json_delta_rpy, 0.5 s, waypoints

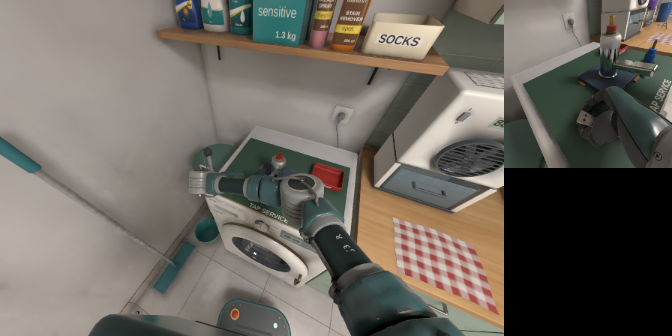R 577 181 24, 63 18 -76, 24 -97 -3, 23, tips 15 27 124, 24 65 125, 6 65 125, -10 42 56, -22 42 50. Base. Head 12 48. Camera 131 16 602, 65 13 -75, 20 -98 0

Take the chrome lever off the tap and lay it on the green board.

{"arm": {"position": {"x": -0.2, "y": -0.4, "z": 0.2}, "rotation": {"roll": 0.0, "pitch": 0.4, "yaw": -0.6}, "grip": 0.27, "thumb": {"thumb_x": 0.2, "thumb_y": -1.5, "thumb_z": 0.2}, "index": {"index_x": 0.1, "index_y": 1.2, "index_z": 0.1}, "middle": {"middle_x": 0.1, "middle_y": 1.1, "middle_z": 0.1}, "ring": {"ring_x": -0.5, "ring_y": -0.5, "ring_z": 0.7}, "little": {"little_x": 0.8, "little_y": -0.9, "little_z": 0.7}}, "base": {"forward": 0.3, "left": 0.4, "turn_left": 0.0}, "head": {"pan": -0.4, "tilt": -0.1}}
